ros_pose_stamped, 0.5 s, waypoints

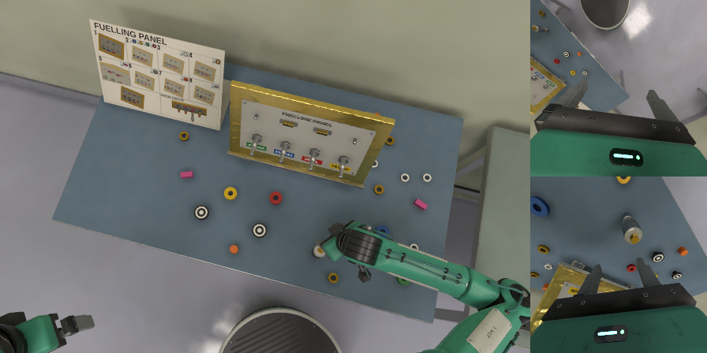R 420 -325 175, 30 7 -95, -18 98 2, 64. L 441 237 634, 0 0 -100, 0 100 0, 110. Base. Camera 371 -102 1324, 24 -11 -97, -42 -91 0
right_pose: {position: {x: 0.4195, y: -0.3253, z: 0.1753}, orientation: {x: -0.090, y: 0.984, z: 0.023, w: 0.154}}
right_gripper: {position: 0.0642}
left_pose: {position: {x: 0.4412, y: 0.2371, z: 0.6338}, orientation: {x: 0.001, y: -1.000, z: 0.000, w: 0.001}}
left_gripper: {position: 0.1100}
base: {forward: 0.0000, left: 0.0000, turn_left: 0.000}

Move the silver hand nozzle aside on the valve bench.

right_pose: {position: {x: 0.3957, y: -0.2856, z: 0.1656}, orientation: {x: -0.171, y: 0.985, z: -0.002, w: 0.005}}
right_gripper: {position: 0.0563}
left_pose: {position: {x: 0.4414, y: 0.2384, z: 0.6334}, orientation: {x: 0.001, y: -1.000, z: 0.000, w: 0.001}}
